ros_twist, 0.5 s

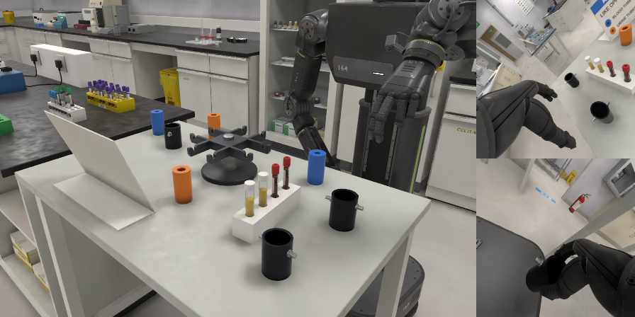R 116 1 464, 0 0 -100, 35 94 0, 46, tips 13 9 105, 20 68 105, 5 68 105, -8 35 47, -18 35 43. L 505 296 1020, 0 0 -100, -100 -2 0, 75, tips 13 5 104, 20 -82 105, 5 -84 105, -9 -34 56, -18 -32 50. Base. Camera 1102 586 1241, -59 -69 -41, -75 66 -1

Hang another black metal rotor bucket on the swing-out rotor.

right_twist: {linear: {x: 0.041, y: -0.074, z: 0.210}, angular: {x: 0.03, y: 0.20, z: 0.48}}
right_gripper: {position: 0.031}
right_thumb: {thumb_x: 0.000, thumb_y: 0.000, thumb_z: 0.000}
right_index: {index_x: 0.000, index_y: 0.000, index_z: 0.000}
right_middle: {middle_x: 0.000, middle_y: 0.000, middle_z: 0.000}
right_ring: {ring_x: 0.000, ring_y: 0.000, ring_z: 0.000}
right_little: {little_x: 0.000, little_y: 0.000, little_z: 0.000}
left_twist: {linear: {x: 0.033, y: -0.095, z: -0.191}, angular: {x: 0.01, y: 0.00, z: 0.30}}
left_gripper: {position: 0.059}
left_thumb: {thumb_x: 0.000, thumb_y: -0.002, thumb_z: 0.000}
left_index: {index_x: 0.000, index_y: 0.007, index_z: 0.000}
left_middle: {middle_x: 0.000, middle_y: 0.001, middle_z: 0.000}
left_ring: {ring_x: 0.002, ring_y: 0.000, ring_z: 0.000}
left_little: {little_x: 0.002, little_y: 0.000, little_z: 0.000}
cmd_vel: {linear: {x: 0.000, y: 0.000}, angular: {z: 0.000}}
